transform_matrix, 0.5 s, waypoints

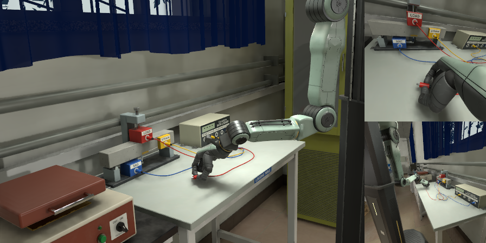R 578 -53 868, 44 8 -90, 16 -99 0, 1, tips 23 40 128, 25 67 130, 8 52 82, -13 49 73. Base. Camera 822 1206 1387, -15 -96 -22, -98 17 -6
matrix: 0.885 0.165 0.435 0.578 0.146 -0.986 0.076 -0.053 0.442 -0.004 -0.897 0.868; gripper: 0.001; thumb: 0.023 0.040 0.128; index: 0.025 0.067 0.130; middle: 0.008 0.052 0.082; ring: -0.013 0.049 0.073
base: 0.000 0.000 0.000

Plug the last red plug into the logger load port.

matrix: 0.885 0.164 0.435 0.578 0.146 -0.986 0.076 -0.053 0.441 -0.004 -0.897 0.883; gripper: 0.000; thumb: 0.023 0.046 0.126; index: 0.025 0.062 0.128; middle: 0.008 0.053 0.076; ring: -0.013 0.051 0.068
